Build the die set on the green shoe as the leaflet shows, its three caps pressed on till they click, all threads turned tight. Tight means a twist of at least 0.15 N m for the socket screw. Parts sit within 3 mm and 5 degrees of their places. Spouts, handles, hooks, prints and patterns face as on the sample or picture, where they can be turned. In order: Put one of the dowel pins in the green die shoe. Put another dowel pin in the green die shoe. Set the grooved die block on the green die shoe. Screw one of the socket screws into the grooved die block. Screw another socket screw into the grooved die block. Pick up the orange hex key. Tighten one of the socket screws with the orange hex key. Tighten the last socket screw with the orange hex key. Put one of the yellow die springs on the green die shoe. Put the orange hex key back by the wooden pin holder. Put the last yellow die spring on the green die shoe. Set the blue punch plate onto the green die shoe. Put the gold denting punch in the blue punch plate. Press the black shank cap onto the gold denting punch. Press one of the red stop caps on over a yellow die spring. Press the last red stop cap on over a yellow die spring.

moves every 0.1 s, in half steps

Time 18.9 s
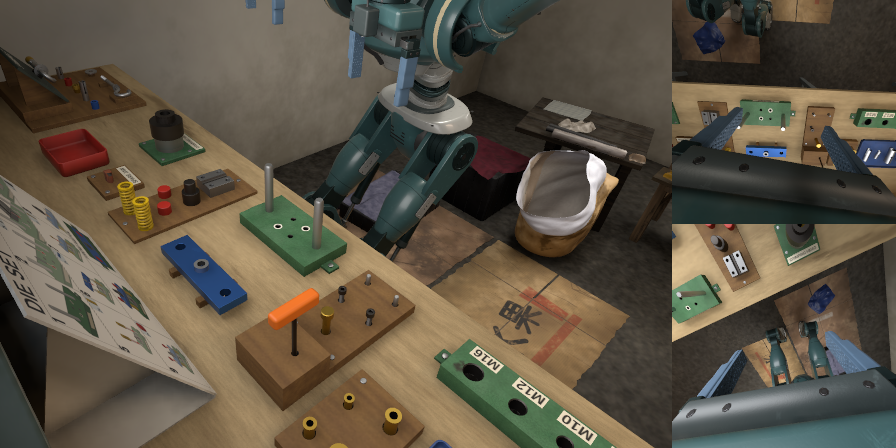C538 R470568508499600500446499584110e456525580 L523573432500600501553501415110e595523448

hold
B501501501
B504505502
B508510504
B511515505
B515519507
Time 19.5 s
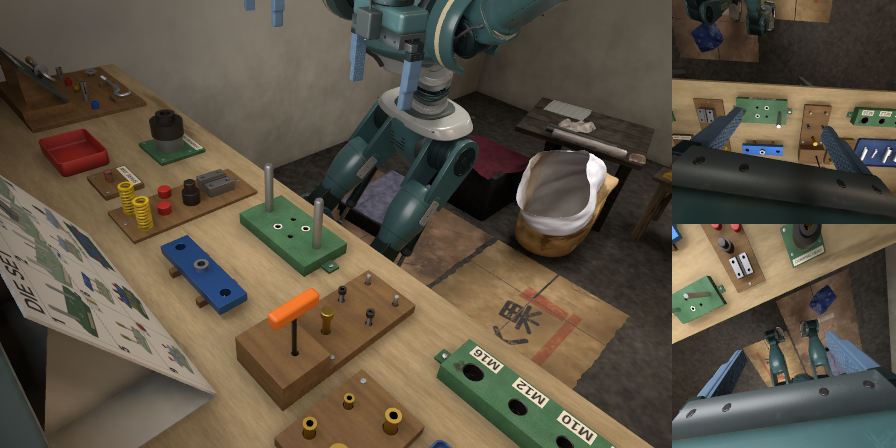C538 R470568502499600500445500584110e455525575 L524573427500600501554501416110e596523443

B518523509
B521527511
B523531512
B525533513
B527535514
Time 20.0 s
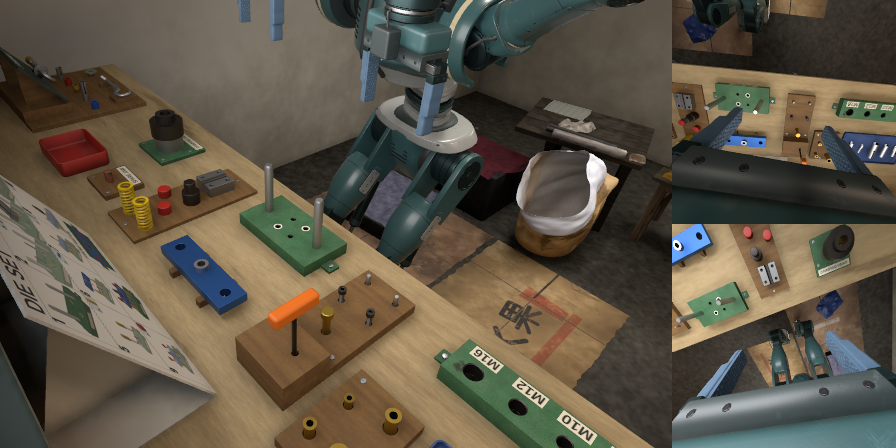C538 R471568482499600500442500582110e453525551 L527573409500600501557501418110e599523426

B528537515
B529538515
B529538515
B529537514
B528536514
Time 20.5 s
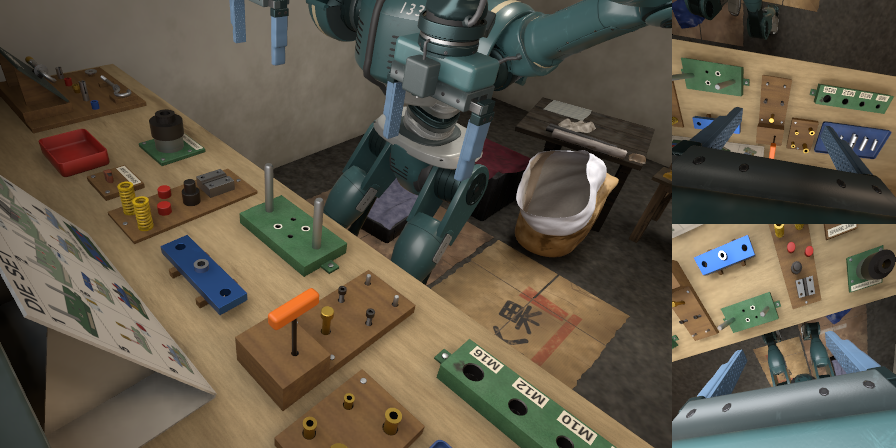C538 R474568449499600500438499578110e452525520 L535573380500600501562501422110e605523403

B526534514
B524532513
B523529511
B520526510
B517522509
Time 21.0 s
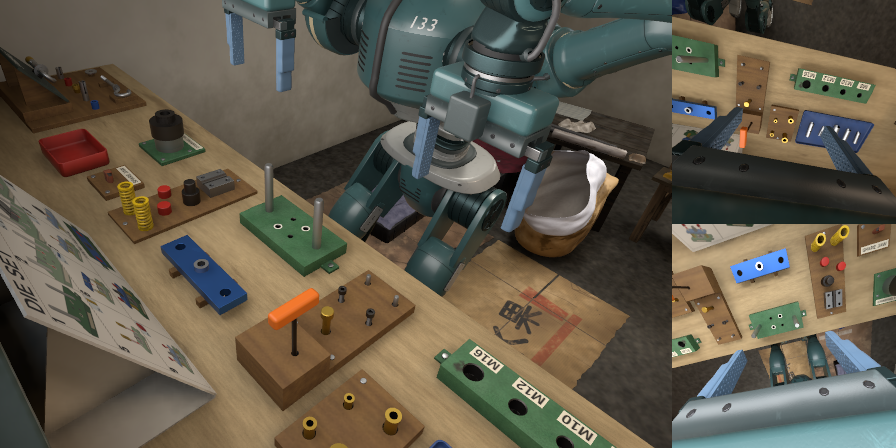C538 R478568424499600500434499575110e453525494 L541573358500600501566501425110e611523385

B514518507
B510513505
B506508503
hold
hold
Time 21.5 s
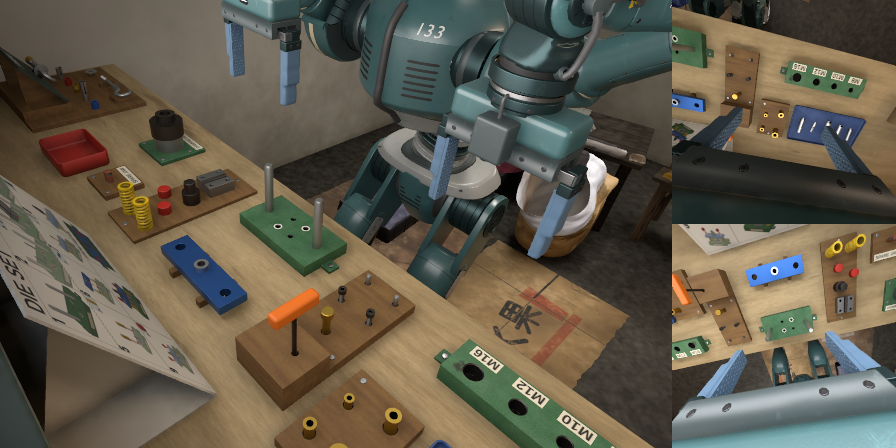C538 R480568415499600500433499574110e453525484 L544573350500600501567501426110e613523378

hold
hold
hold
R490508512500510500460 L497514508500490500460
R479520529500522500460 L494532519500476500460
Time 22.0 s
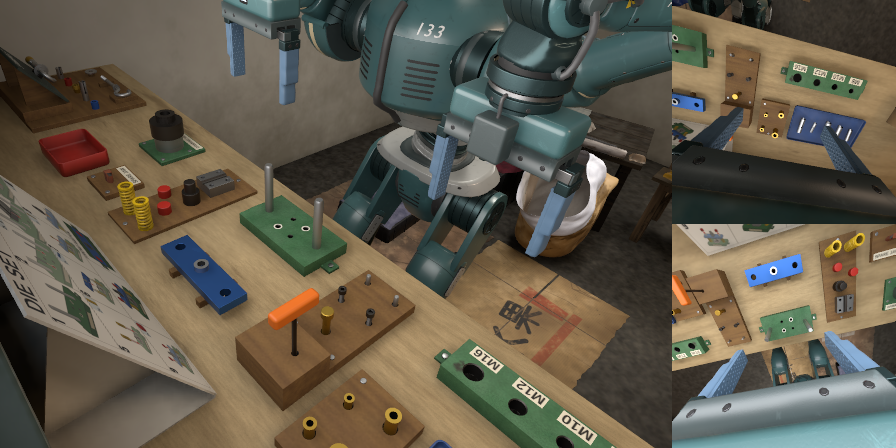C538 R479568416499600500433499575109e452525486 L544573350500600501568501426108e613523378

R461538552500540500460 L488560533500458500460
R447552568500556500500 L485584546500442500460
R439560581500566500500e457514590 L484600556499432498460
R434562586500568500500e462514596 L481604559498428501460
R433562589500570500500e468520598 L481606559498424501460
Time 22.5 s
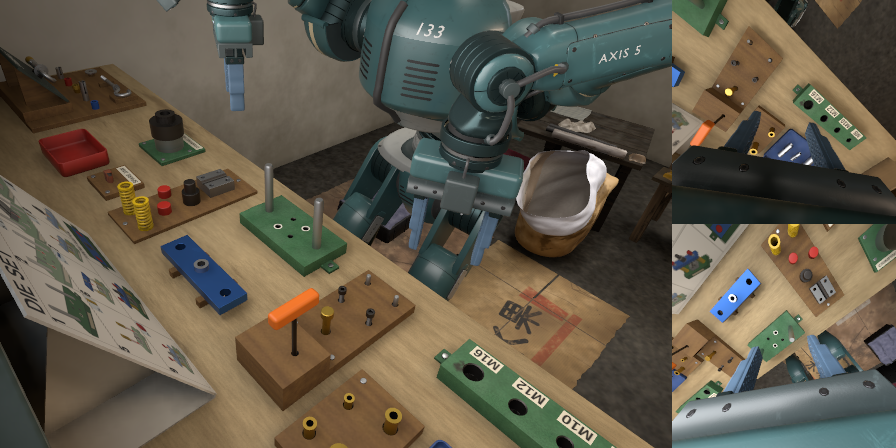C538 R465583435500600500480500598064e442529506 L540596363500600500596500472059e610522377

R435564588500570500500e474528597 L483606558501424502463
R434564586501570502500e480532596 L483604558501426502500e444504479
R434562586501570502500e486536595 L483600558501428502500e446530465
R434562586500570500500e492542594 L486588550501436502500e448534464
R438562584500568500500e500544590 L487572540501448502500e456534471
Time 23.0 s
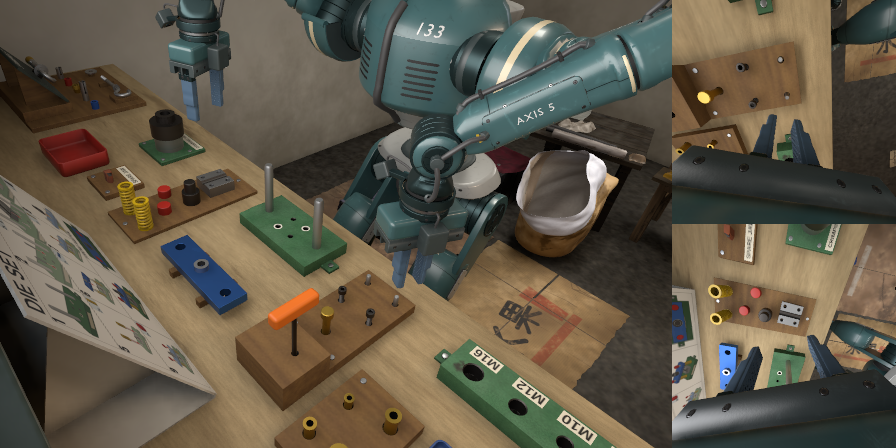C538 R448600459500600500544500590064e437538533 L536623378500600501593499538022e595524371

R445554576501560502500 L491548530500464500500e468530478
R455544562501548502500 L496530518500478500500e484522486
R468528542500532500500 L499514507e494512492
R482518525502520499500 Le499502498
R490508512503510501500
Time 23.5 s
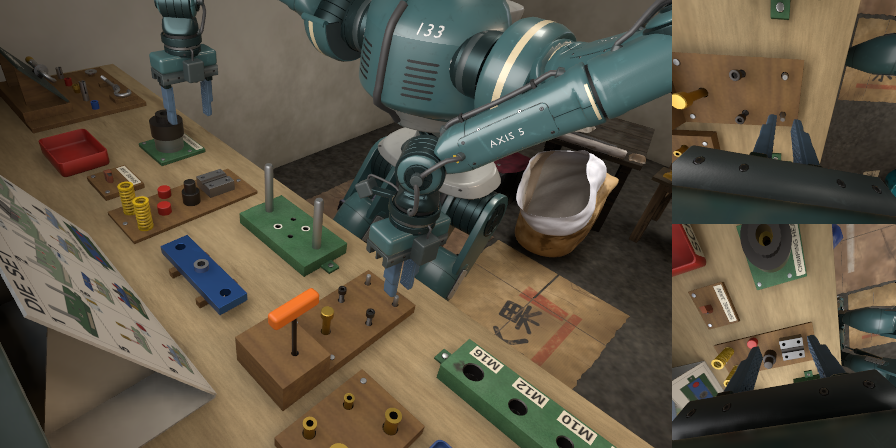C538 R438610473500600500576500565064e438546548 L535631383500600500584499554022e590529368

hold
R500500500 L499498498500498500500
hold
L500500500
hold
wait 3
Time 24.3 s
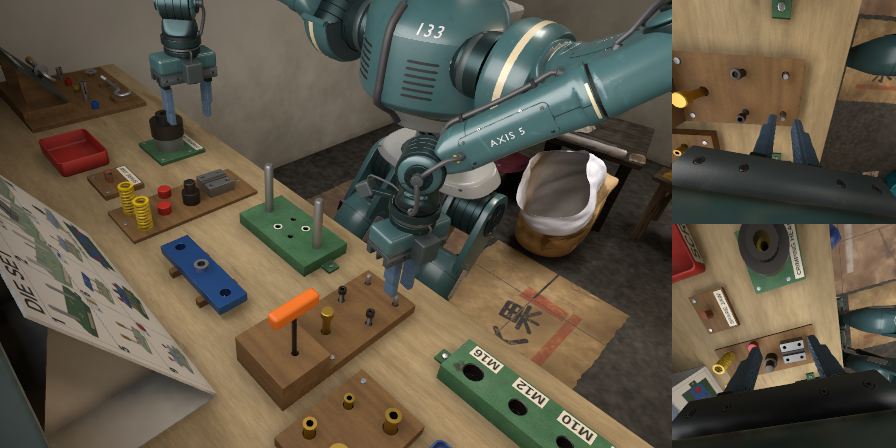C538 R437611474500600501576500564064e438547548 L535631383500600500584499555022e590529368

L499508498
L498518496
L500526496
L501528497498502501500
L500524500
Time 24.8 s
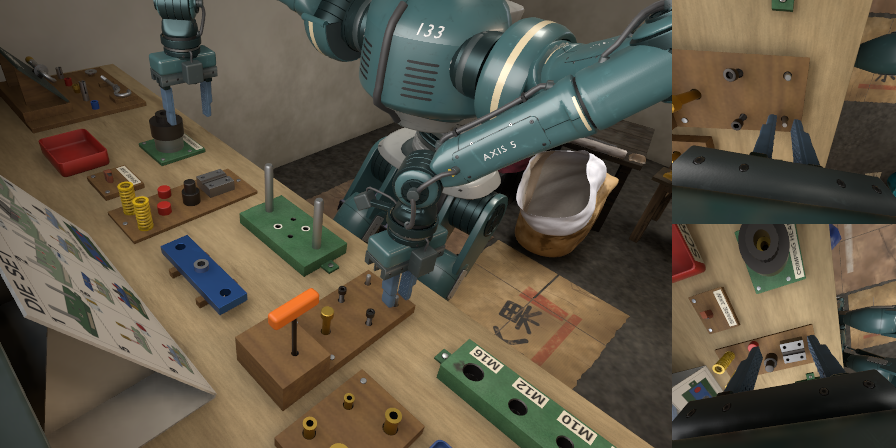C538 R437611474500600501576500565064e438547548 L535636382500600500584500554022e587530367

L500518500500500500478
hold
hold
hold
L500500500
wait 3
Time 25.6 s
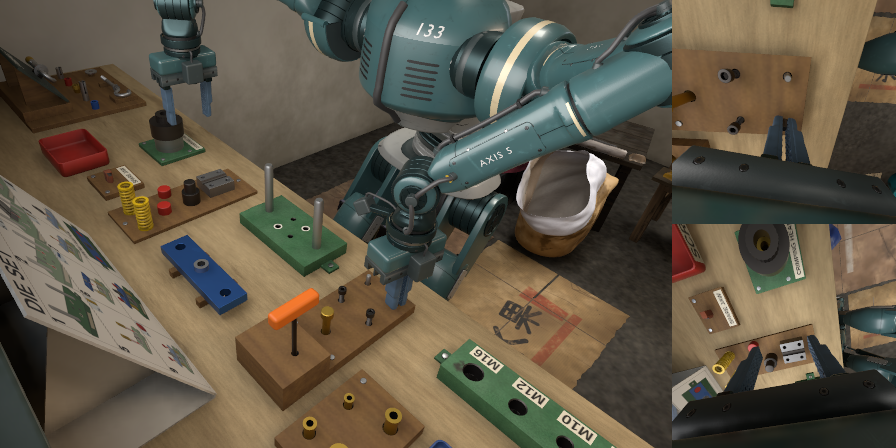C538 R437611474500600501576500565064e438547548 L535638382500600500584500554006e586531366

L500482500
L496464502
L475458508e505490504
L452460516e481500498
L423456526e447494503
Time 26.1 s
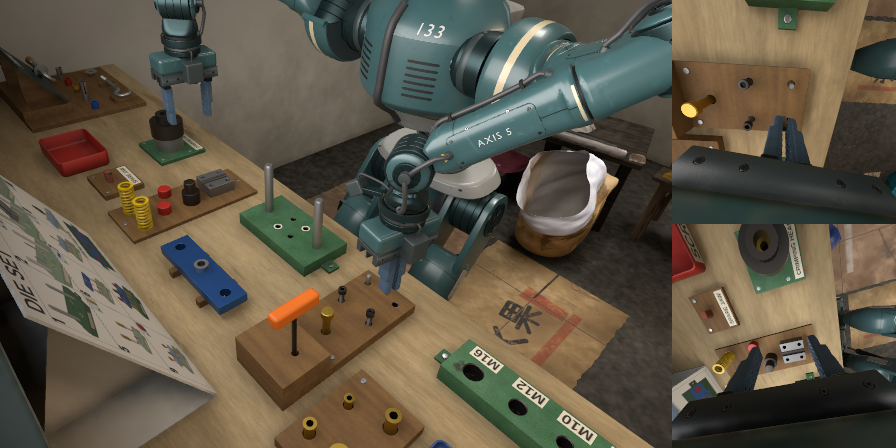C538 R437611474499600501576500565064e438547548 L530630384500600500584500554006e586530367

R500500500 L402454537e426498505
L395462550501500502500e412500509
L400472559e416532499
L412484561e432580477
L447494541e460580476
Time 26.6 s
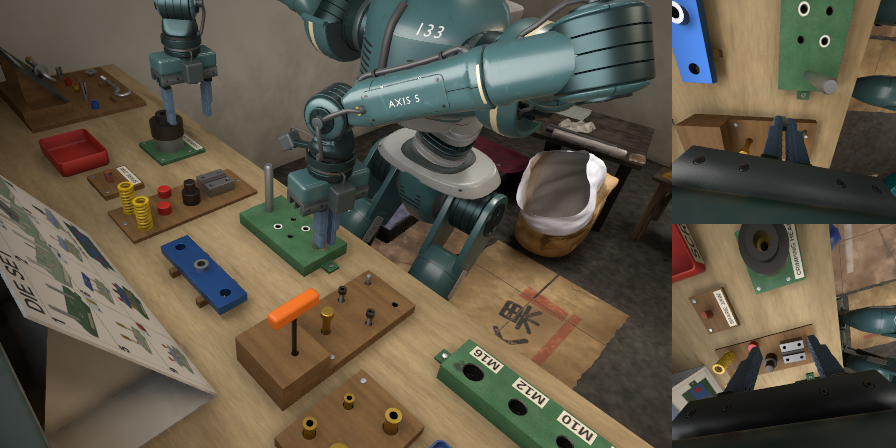C538 R437611474499600501576500565064e438547548 L506621395500600500584500554006e565537367

L481498515502500504500e489540488
L496498502
hold
hold
hold
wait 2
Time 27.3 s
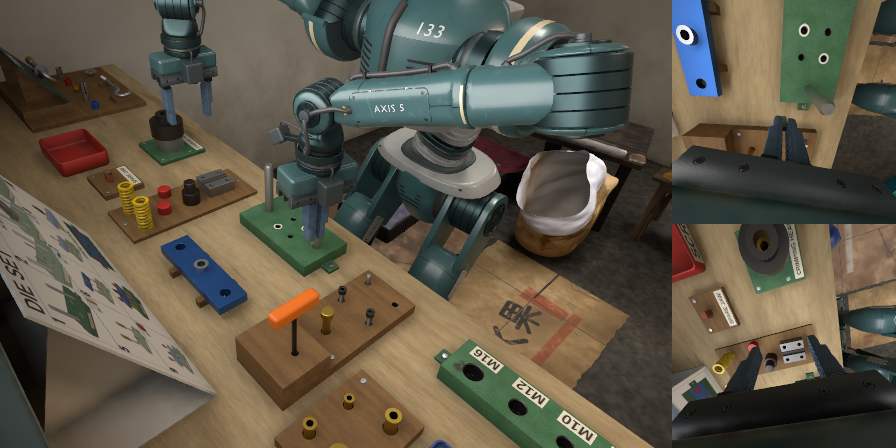C538 R437611474500600501576500565064e438546548 L501621398499600500584501554006e564542365

hold
hold
L499500503
hold
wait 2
L502440499e514462511
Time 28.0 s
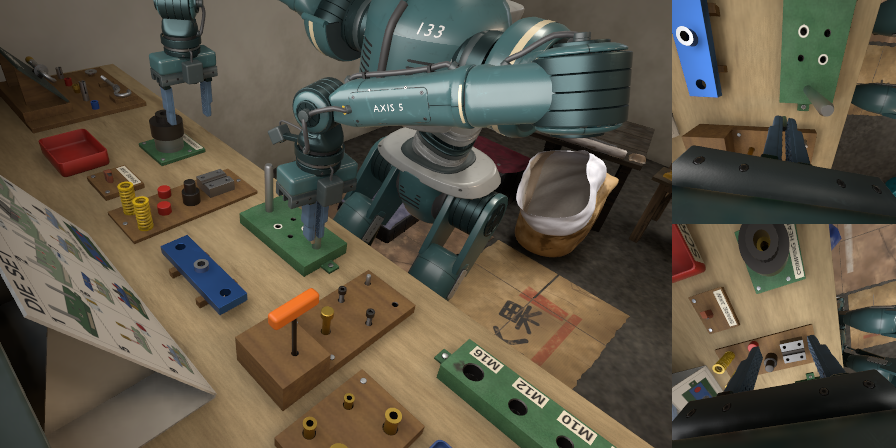C538 R437611474500600501576500565064e438546548 L502620399499600500584500554006e563542365

L502390499e525438518
L501414502
L503472501
hold
hold
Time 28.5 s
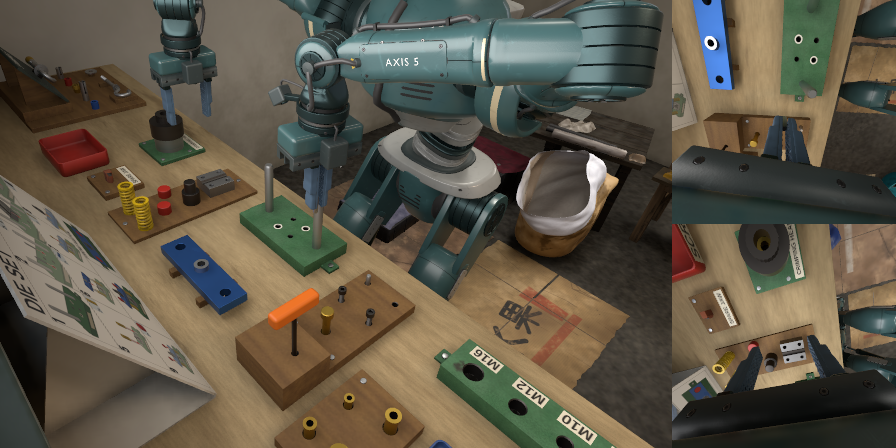C538 R437611474500600501576500565064e438546548 L502605399499600500584501554006e567533367

L500500500
hold
hold
hold
L500440500500514500500
L500390500500526500500e519466515
